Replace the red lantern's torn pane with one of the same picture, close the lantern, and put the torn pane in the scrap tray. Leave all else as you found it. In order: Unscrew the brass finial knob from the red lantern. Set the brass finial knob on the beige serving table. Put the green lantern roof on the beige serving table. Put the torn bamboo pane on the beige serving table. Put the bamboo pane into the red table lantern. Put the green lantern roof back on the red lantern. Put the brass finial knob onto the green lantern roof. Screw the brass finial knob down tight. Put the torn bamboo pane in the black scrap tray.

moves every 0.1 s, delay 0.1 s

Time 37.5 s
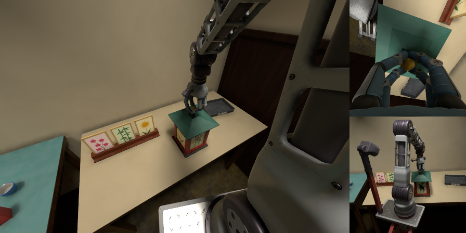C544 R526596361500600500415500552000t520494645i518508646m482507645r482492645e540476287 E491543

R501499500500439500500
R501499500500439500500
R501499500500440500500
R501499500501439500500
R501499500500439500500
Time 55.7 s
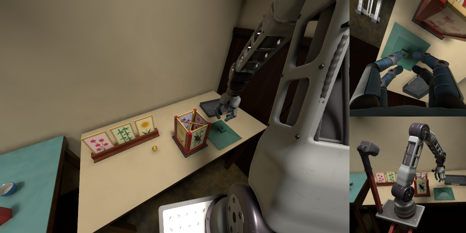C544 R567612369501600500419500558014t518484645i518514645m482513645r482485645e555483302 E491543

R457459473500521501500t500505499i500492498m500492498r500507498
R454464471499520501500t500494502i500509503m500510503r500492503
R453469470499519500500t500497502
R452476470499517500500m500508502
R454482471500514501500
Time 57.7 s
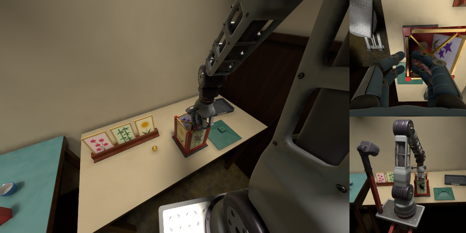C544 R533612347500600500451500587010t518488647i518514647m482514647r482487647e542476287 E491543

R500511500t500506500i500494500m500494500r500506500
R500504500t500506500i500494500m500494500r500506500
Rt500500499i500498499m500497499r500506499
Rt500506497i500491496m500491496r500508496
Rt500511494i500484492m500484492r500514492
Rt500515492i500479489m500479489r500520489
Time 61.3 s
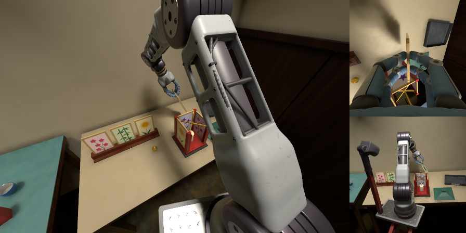C544 R501610410547588511583452529000t518493646i518509646m482509646r482492646e510510328 E491543

R499544502506507499500
R500534501503503499500
R500528499
R500520499500500500500t500507498i500489496m500490496r500510496
Rt500499500i500499500m500499500r500501500
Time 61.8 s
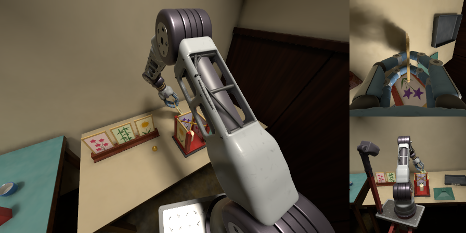C544 R501627410549586512584450521001t518493646i518509647m482509646r482492646e506518334 E491543

Ri500501500m500501500r500499500
hold
R500500500t500500499i500501499m500500499r500499499
Rt500499499m500501499
Rt500495500i500505500m500505500r500495500
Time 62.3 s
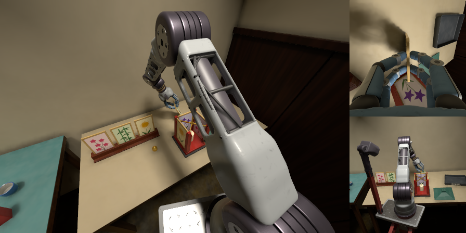C544 R501627410549587512584450521005t518490646i518511647m482511646r482490646e506518334 E491543

Rt500490500i500508500m500509500r500491500
Rt500489500i500511500m500511500r500489500
Rt500492500i500507500m500507500
Ri500504500
hold
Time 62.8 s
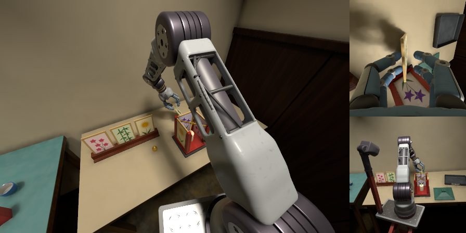C544 R501627410549587512584450521027t518479646i518521647m482521646r482479646e506518334 E491543

R499505500
R498514500
R493521499
R487523497
R483522496
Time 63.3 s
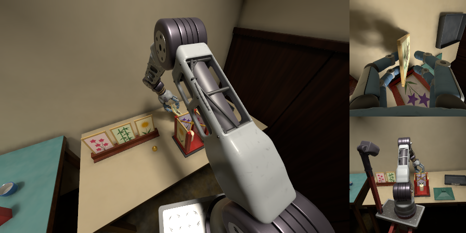C544 R498634410549586512584450521028t518478646i518522647m482521646r482478646e503523336 E491543

R483523496
R484523496
R486525496
R488526497
R491527498
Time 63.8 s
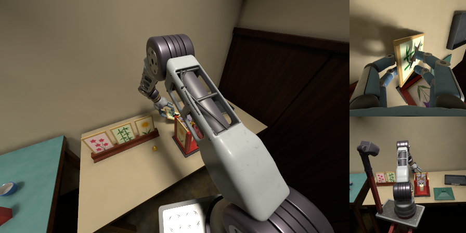C544 R491645408549586512584450521028t518478646i518522647m482521646r482478646e498530337 E491543

R492526498
R495525499
R496519500
hold
hold
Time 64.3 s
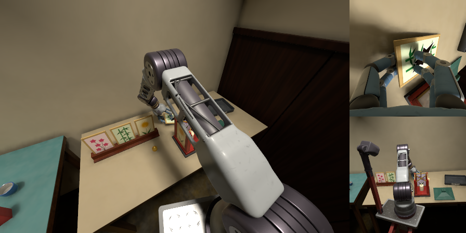C544 R488657407549586512584450521028t518478646i518522647m482521646r482478646e495539340 E491543

hold
hold
R492497497
R484493495
R481486495
R486479497499499500500t500501500i500498500m500499500r500501500
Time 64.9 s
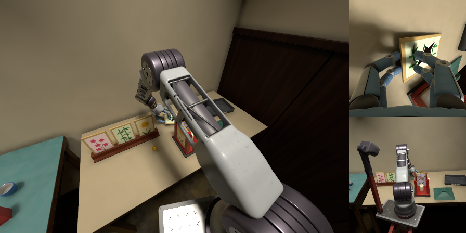C544 R483654406549586512584450521028t518478646i518522647m482521646r482478646e492538338 E491543

R492462498497495501500m500498500
R495447497494490502500t500505499i500491498m500492498r500508498
R493436493489482504500t500502500i500498500m500498500r500502500
R488436488485474505500t500503500i500495499m500495499r500505499
R480439480483467506500t500508498i500490497m500489497r500510497
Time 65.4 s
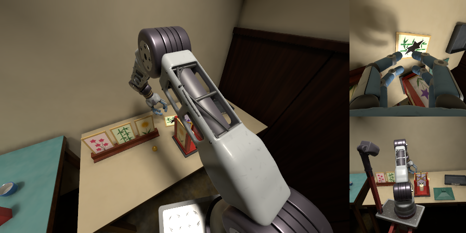C544 R478628403542590511578458547019t518481646i518517646m482517646r482483646e497520330 E491543

R472447472482462507500t500500501i500502501m500502501r500498501
R463457465482459508500
R458466461483457509500
R454477457485456509500r500497501
R452485456487455510500
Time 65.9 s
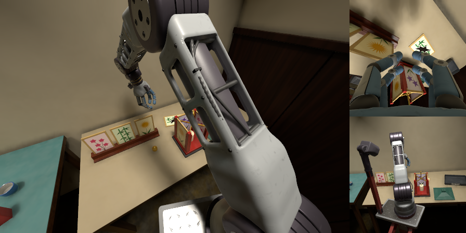C544 R460608385522597507528487595020t518482647i518518647m482518647r482481646e499504315 E491543

R451493454489456510500i500501500
R451498454491459510500
R451504455493464509500
R454507458495469508500
R463508466497477506500
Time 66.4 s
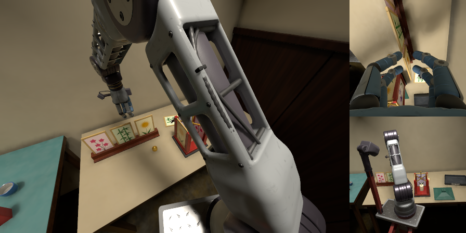C544 R435607362504600501463500593021t518482647i518519647m482519647r482481647e493500305 E491543

R474507475498486504500
R487505487499494502500
hold
R500500500500500501500
hold
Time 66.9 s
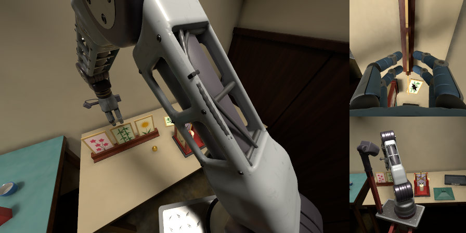C544 R428609355500600500451500587021t518482647i518519647m482519647r482481647e491500302 E491543

hold
R501508501
R501516501t500503500i500498500m500498500r500502500
R501522501t500506500i500494500m500495500r500505500
R501521500500501500500
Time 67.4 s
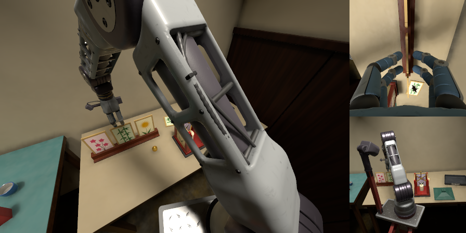C544 R428614356500600500451500587017t518484647i518517647m482517647r482483647e490502304 E491543

R501520500t500506500i500494500m500495500r500505500
R500515500t500506500i500494500m500495500r500505500
R500509500t500506500i500494500m500495500r500505500
Rt500506500i500494500m500495500r500505500
Rt500501500i500499500m500494500r500505500
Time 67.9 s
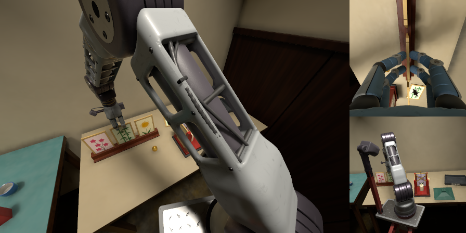C544 R428621356500600500452500588003t518491648i518510648m482511647r482490647e488504305 E491543

Rm500499500r500505500
R500501500t500504498i500495498m500497498r500502499
Rt500510496i500487495m500490495r500509496
Rt500515493i500480491m500482491r500515492
R500493500t500517492i500477488m500478489r500519490
R500479500
R504469497
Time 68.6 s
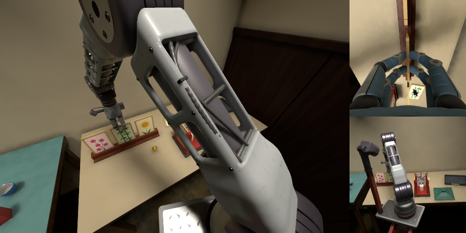C544 R429619356500600500452500588000t518493647i518509647m482509646r482493646e489503304 E491543

R510469492i500478489m500480490
R522470484
R535469477
R546466473
R551465474
